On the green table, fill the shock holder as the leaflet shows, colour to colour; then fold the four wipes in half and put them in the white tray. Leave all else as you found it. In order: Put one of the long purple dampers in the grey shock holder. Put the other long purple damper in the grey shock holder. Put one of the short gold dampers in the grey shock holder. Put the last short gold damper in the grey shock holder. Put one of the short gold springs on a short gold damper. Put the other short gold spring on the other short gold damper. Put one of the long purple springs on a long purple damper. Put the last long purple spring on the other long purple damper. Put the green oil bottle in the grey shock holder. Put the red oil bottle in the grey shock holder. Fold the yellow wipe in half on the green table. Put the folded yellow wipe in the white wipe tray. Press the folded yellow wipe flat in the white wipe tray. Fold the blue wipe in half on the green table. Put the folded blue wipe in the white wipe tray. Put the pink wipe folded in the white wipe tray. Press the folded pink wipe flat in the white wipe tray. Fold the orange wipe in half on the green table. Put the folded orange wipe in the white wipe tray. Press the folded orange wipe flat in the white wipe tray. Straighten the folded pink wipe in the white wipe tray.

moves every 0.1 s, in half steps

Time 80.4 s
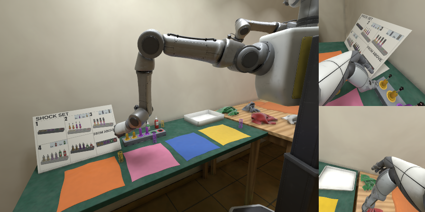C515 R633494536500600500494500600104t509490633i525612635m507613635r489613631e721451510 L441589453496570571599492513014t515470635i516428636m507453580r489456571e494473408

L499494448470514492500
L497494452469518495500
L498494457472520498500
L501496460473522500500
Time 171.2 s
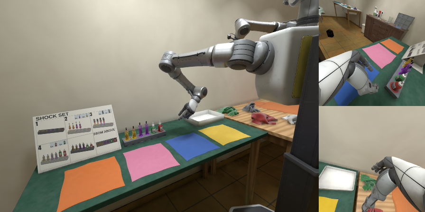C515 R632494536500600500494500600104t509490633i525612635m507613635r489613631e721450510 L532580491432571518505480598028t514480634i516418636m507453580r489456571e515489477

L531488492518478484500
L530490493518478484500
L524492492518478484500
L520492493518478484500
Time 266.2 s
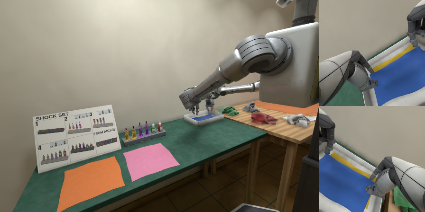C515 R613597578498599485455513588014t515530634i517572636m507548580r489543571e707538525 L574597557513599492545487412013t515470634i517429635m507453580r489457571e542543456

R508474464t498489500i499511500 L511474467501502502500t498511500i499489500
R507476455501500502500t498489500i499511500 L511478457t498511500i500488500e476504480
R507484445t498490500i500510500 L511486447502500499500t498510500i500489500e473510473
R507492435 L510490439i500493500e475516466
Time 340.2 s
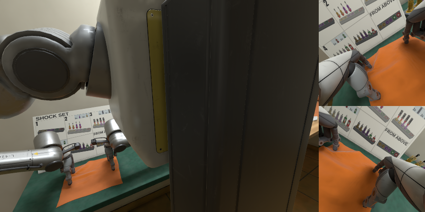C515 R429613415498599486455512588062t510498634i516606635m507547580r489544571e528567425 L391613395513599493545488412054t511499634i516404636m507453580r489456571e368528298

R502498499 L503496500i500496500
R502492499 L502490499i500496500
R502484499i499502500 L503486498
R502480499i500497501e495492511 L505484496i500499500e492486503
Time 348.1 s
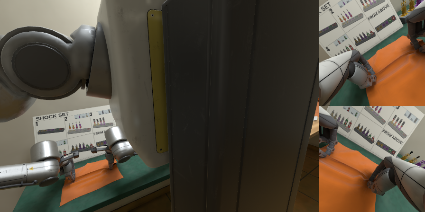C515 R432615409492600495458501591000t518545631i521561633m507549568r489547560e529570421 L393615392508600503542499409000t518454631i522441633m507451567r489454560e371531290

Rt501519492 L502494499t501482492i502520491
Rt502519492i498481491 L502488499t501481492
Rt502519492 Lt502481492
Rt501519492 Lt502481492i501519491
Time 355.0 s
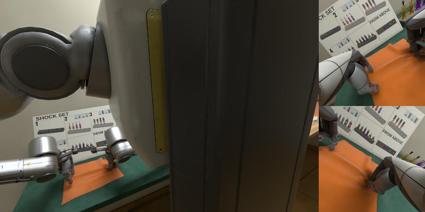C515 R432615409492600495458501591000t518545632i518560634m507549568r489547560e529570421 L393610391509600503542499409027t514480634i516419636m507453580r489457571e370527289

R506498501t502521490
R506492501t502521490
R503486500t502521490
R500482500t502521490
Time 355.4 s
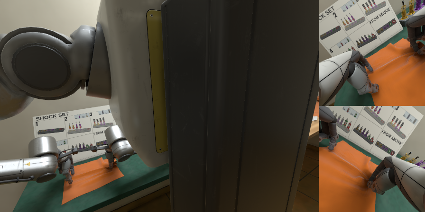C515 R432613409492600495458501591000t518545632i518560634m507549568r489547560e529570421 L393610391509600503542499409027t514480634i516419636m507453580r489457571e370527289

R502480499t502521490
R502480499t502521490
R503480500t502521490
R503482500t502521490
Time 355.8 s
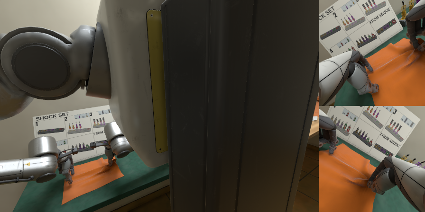C515 R432609409492600495458501591000t518545632i518560634m507549568r489547560e529569422 L393610391509600503542499409027t514480634i516419636m507453580r489457571e370527289

R503484500t502521490
R502486499t502521490
R502490499t502521490
Rt502521490
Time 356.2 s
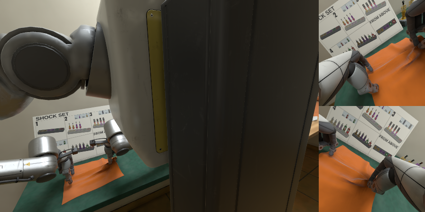C515 R432607409492600495458501591000t518545632i518560634m507549568r489547560e528569422 L393610391509600503542499409027t514480634i516419636m507453580r489457571e370527289

Rt502521490
Rt502521490
Rt502521490
Rt502521490 L506500501
Rt502521490 L508502501
Rt502521490 L510504503
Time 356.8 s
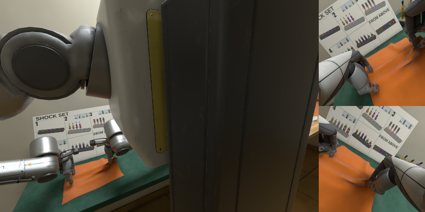C515 R432607409492600495458501591000t518545632i518560634m507549568r489547560e528569422 L394611391509600503542499409027t514480634i516419636m507453580r489457571e370528290

Rt502521490 L507508502
Rt502521490 L504508502
Rt502521490 L504508499
Rt502521490 L504510499
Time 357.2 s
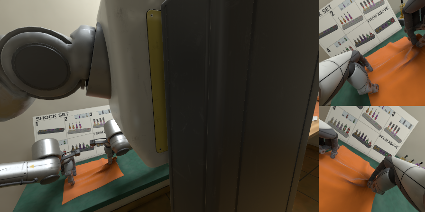C515 R432607409492600495458501591000t518545632i518560634m507549568r489547560e528569422 L395613391509600503542499409027t514480634i516419636m507453580r489457571e371530290

Rt502521490 L502510499
Rt502521490 L502506499
Rt502521490 L502504499
Rt502521490 L502506499
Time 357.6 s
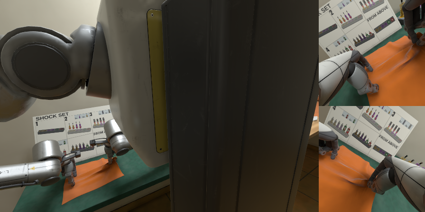C515 R432607409492600495458501591000t518545632i518560634m507549568r489547560e528569422 L395614392508600504542500409027t514480634i516420636m507453580r489457571e371532290

Rt502521490
Rt502521490 Lt500499500
Rt502521490 Li500499500
Rt502521490 Li500502500
Rt502521490 Lt501496500i500505500
Rt502521490 Lt501494500
Rt502521490 Li500505500
Rt502521490 Lt501494500i500506500
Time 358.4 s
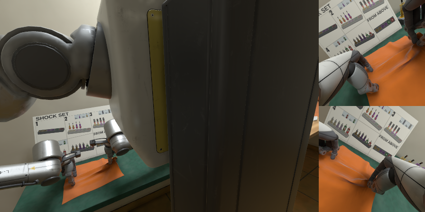C515 R432607409492600495458501591000t518545632i518560634m507549568r489547560e528569422 L395614392508600504542500409026t514479635i516421636m507453580r489457571e371532290

Rt502521490 Lt500497499i500502499
Rt502521490 Lt501488498i501513498m500500499r500500499
Rt502521490 Lt502477494i503523494m500500497r500500497
Rt502521490 Lt503469491i504532490m500500496
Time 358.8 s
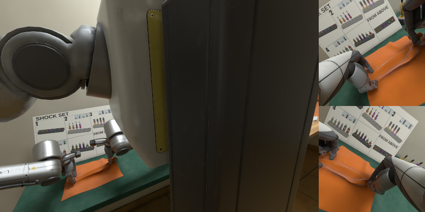C515 R432607410492600495458501591000t518545632i518560634m507549568r489547560e528569422 L395615392508600504542500409005t516464632i517434633m507453578r489457569e371532290

Rt502521490 L504504495t502476492i504527491r500500497
Rt502521490 Lt500485495m500500497r500500497
Rt502521490 Lt500485495i502514495m500500497r500500497
Rt502521490 Lt501484494i503515494m500500497r500500497
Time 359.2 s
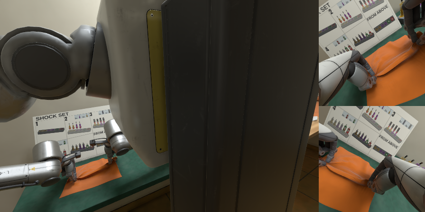C515 R432607409492600495458501591000t518545632i518560634m507549568r489547560e528569422 L395615392509600503542499409000t517458631i518441632m507453574r489457566e371532290

Rt502521490 Lt501484494i503516494m500500497r500499497
Rt502521490 Lt501483493i503517493m500500497r500499497
Rt502521490 Lt501483493m500500497r500499497
Rt502521490 Lt501481493i503519492m500500497
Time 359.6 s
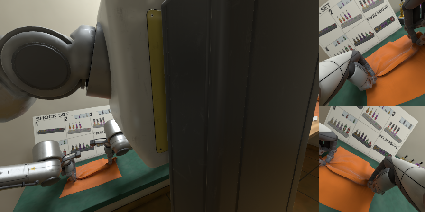C515 R432607409492600495458501591000t518545632i518560634m507549568r489547560e528569422 L395615392509600503542499409000t517458631i518441633m507453570r489455562e371532290

Rt502521490 Lt501481493m500499497r500499498
Rt502521490 Lt502480492
Rt502521490 Lt502479492i504520491r500498499
Rt502521490 Lt502479492m500499499
Rt502521490 Lt502479492
Rt502521490 Lt502478491i504521490
Rt502521490 L502502499t502478491
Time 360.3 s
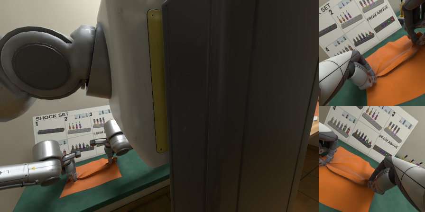C515 R432607409492600495458501591000t518545632i518560634m507549568r489547560e528569422 L395615392509600503542499409000t517458632i518441633m507451567r489453560e371532290

R502494499t502521490 L502498499t502478491i504522490
R502488499t502521490 L502490499t502478491
R503482500t502521490e494492509 L502482499t502478491
R503478500500498500500t502521490 L504474499t502478490i504523489
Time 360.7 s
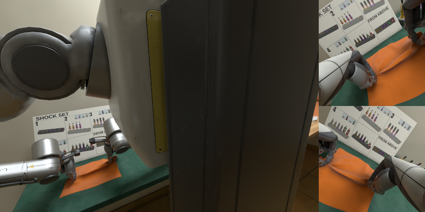C515 R432604410492600495458501591000t518545632i518560634m507549568r489547560e528568423 L395612391509600503542499409000t517457633i519441634m507451567r489453560e371530290

R503474500t502521490 L503466500t502477490
R503472500t502521490 L502462499498498501500t502477490
R503470500496500498500t502521490 L500460500t502477490
R502468503495498496500t502521490 L500458500497500500500t502477490
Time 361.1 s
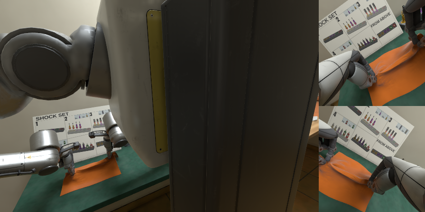C515 R432598410493600493457503590000t518545632i518560634m507549568r489547560e527567424 L394604391508600502543499410000t517457633i518441634m507451567r489453560e369526290

R502466506495498496500t502521490 L500456500496500498500t502477490
R500466507492500496500t502521490 L500456503495498496500t502477490e482458516
R500466507492500496500t502521490 L498456504493498498500t502477490
R501468512495500496500t502521490e489484515 L498454507492500496500t502477490
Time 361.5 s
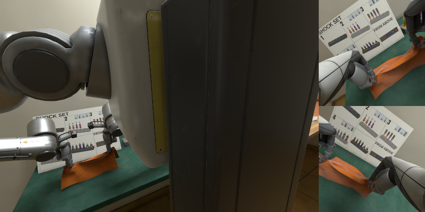C515 R432591411496599488457509590000t518545632i518560634m507549568r489547560e524565426 L394595392511599498544494410000t517458633i518441634m507451567r489453560e365517292

R502468513496500498500t502521490e490472527 L497456510492500496500t502477490
R502468516494500499500t502521490e491464539 L497458512493500498500t502477490
R500472520494500499500t502521490e492460543 L500462517493500498500t502477490
R501474522496500498500t502521490e492456543 L500464524493500498500t502477490
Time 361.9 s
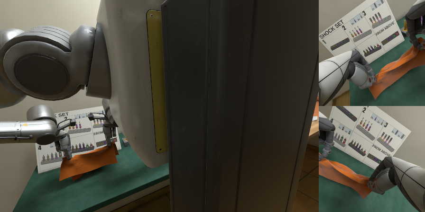C515 R432585415497599485457513589000t518545632i518560634m507549568r489547560e523558433 L393587395513599493543488411000t517458633i518441634m507451567r489453560e362510297

R501476522496500498500t502521490e494462536 L502470526t502477490
R501480519t502521490e497468530 L502474523496500498500t502477490
R502484516499500498500t502521490e496472525 L503478520t502477490
R502486513499500498500t502521490e498476521 L501482519497500500500t502477490
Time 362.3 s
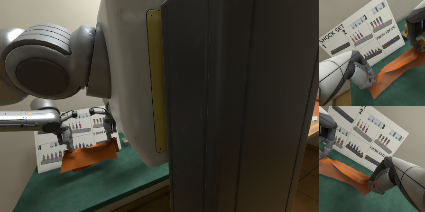C515 R431582419499599483457515589000t518545632i518560634m507549568r489547560e522551440 L393582400515598490543485411000t517458633i518441634m507451567r489453560e361508302

R503490508t502521490e499486513 L503490510t502477490
Rt502521490 Lt502477490
Rt502521490 Lt502477490
R502498499t502521490 Lt502477490
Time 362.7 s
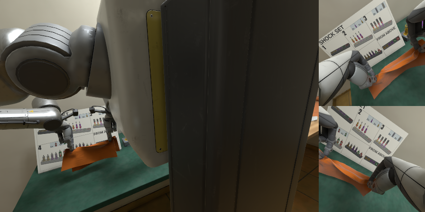C515 R432581420499598483457515589000t518545632i518560634m507549568r489547560e522549442 L393581401515598490543484411000t517458633i518441634m507451567r489453560e361508304

Rt502521490 Lt502477490
Rt502521490 Lt502477490
Rt502521490 Lt502477490
Rt502521490 Lt502477490
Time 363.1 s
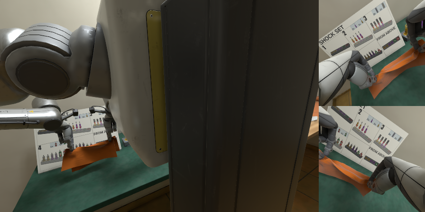C515 R431581420499598483457515589000t518545632i518560634m507549568r489547560e522549442 L393581401515598490543484411000t517458633i518441634m507451567r489453560e361508304

Rt502521490 Lt502477490
Rt502521490 Lt502477490
Rt502521490 Lt502477490
Rt502521490 Lt502477490
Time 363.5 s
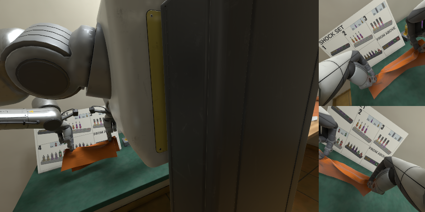C515 R431581420499598483457515589000t518545632i518560634m507549568r489547560e522549442 L393581401515598490543484411000t517458633i518441634m507451567r489453560e361508304

Rt502521490 Lt502477490 B500499500
Rt502521490 Lt502477490 B500494500
Rt502521490 Lt502477490 B500486500
R506498501498500501500t502521490 Lt502477490 B500479500
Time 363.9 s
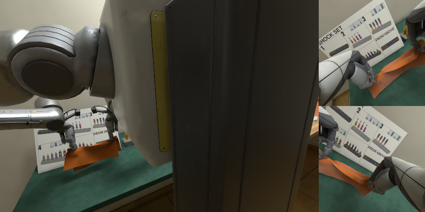C515 R434581422499598483457515589000t518545632i518560634m507549568r489547560e525549443 L396581403515598490543484411000t517458633i518441634m507451567r489453560e363508306

Rt502521490 Lt502477490 B500472499
Rt502521490 Lt502477490 B500464499
R504498499t502521490 Lt502477490 B500458499
Rt502521490 Lt502477490 B499453499
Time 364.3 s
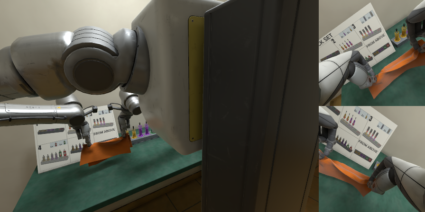C515 R450581430499598482457516589000t518545632i518560634m507549568r489547560e539549450 L411581411515598490543484411000t517458633i518441634m507451567r489453560e376508313

Rt502521490 Lt502477490 B499447499
Rt502521490 Lt502477490 B500442499
Rt502521490 Lt502477490 B500438499
Rt502521490 Lt502477490 B499435498
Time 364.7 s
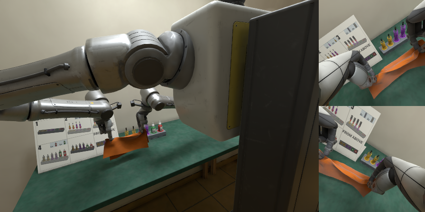C515 R473581441499598482458516589000t518545632i518560634m507549568r489547560e561549461 L435581423515598490543484411000t517458633i518441634m507451567r489453560e399508325

Rt502521490 Lt502477490 B499432498
Rt502521490 Lt502477490 B500430499
Rt502521490 Lt502477490 B500429499
Rt502521490 Lt502477490 B500429498
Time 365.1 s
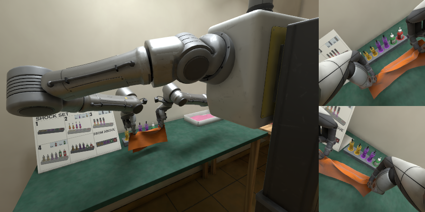C515 R502581456499598482458516589000t518545632i518560634m507549568r489547560e589549475 L463581437515598490542484411000t517458633i518441634m507451567r489453560e426508339

Rt502521490 Lt502477490 B499429498
Rt502521490 Lt502477490 B499431499
Rt502521490 Lt502477490 B500433499
Rt502521490 Lt502477490 B500436498
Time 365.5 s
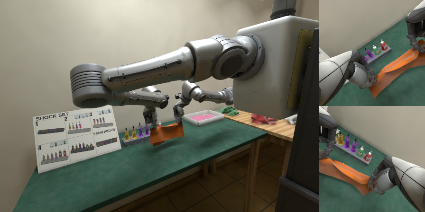C515 R529581469498598482458516590000t518545632i518560634m507549568r489547560e617549488 L490581451515598490542484411000t517458633i518441634m507451567r489453560e453508353

Rt502521490 Lt502477490 B499440498
Rt502521490 Lt502477490 B499443499
Rt502521490 Lt502477490 B500449499
Rt502521490 Lt502477490 B500454499
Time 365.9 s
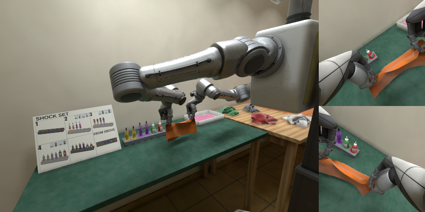C515 R551581480498598482459516590000t518545632i518560634m507549568r489547560e640549499 L513581462514598489542484410000t517458633i518441634m507451567r489453560e476508364

Rt502521490 Lt502477490 B500461499
Rt502521490 Lt502477490 B500467500
Rt502521490 Lt502477490 B500474500
Rt502521490 Lt502477490 B500481500
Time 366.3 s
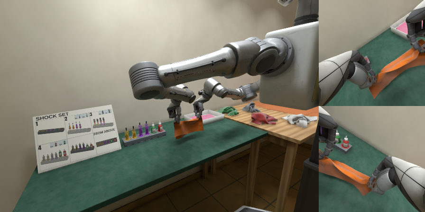C515 R563581486498598482459516590000t518545632i518560634m507549568r489547560e653549505 L525581468514598489541484410000t517458633i518441634m507451567r489453560e489508371

Rt502521490 Lt502477490 B500489499
Rt502521490 Lt502477490
Rt502521490 Lt502477490
Rt502521490 Lt502477490
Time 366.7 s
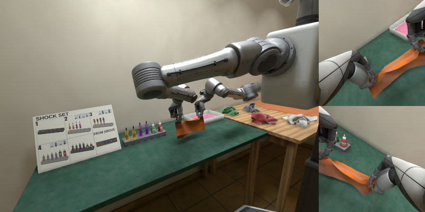C515 R565581487498598482459516590000t518545632i518560634m507549568r489547560e656549507 L526581469515598489541484410000t517458633i518441634m507451567r489453560e492508373

Rt502521490 Lt502477490
Rt502521490 Lt502477490
Rt502521490 Lt502477490
Rt502521490 Lt502477490
